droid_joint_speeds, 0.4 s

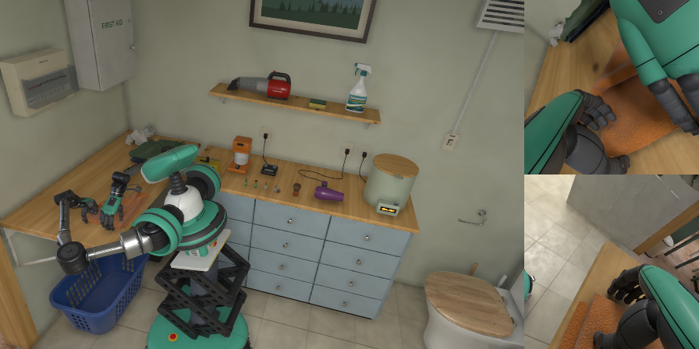R joints 107 32 -85 115 98 -61 -9, 398 66 877, 0 -5 -100, -2 100 -5, 55, tips 15 12 124, 21 82 125, 4 82 125, -12 83 122, -28 84 110. L joints 96 47 -74 98 107 -66 -36, 537 74 878, 1 -5 -100, -12 99 -6, 51, tips 15 -14 124, 21 -80 125, 4 -80 125, -13 -81 122, -28 -83 109. Torso joints 138. Base. Camera -540 1129 2011, 20 -83 -52, -95 -30 10

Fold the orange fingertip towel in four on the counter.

[-0.01, 0.01, -0.01, 0.00, -0.01, 0.01, -0.01, 0.44, 0.001, 0.005, 0.000, 0.000, 0.000, 0.000, 0.000, 0.000, 0.000, 0.000, -0.011, 0.000, 0.000, -0.009, 0.000, -0.01, -0.01, 0.00, -0.01, 0.00, 0.01, -0.01, 0.49, 0.000, -0.006, 0.000, 0.000, 0.004, 0.000, 0.000, 0.000, 0.000, 0.000, 0.012, 0.000, 0.000, 0.013, 0.000, 0.000, 0.000, 0.000, 0.000]
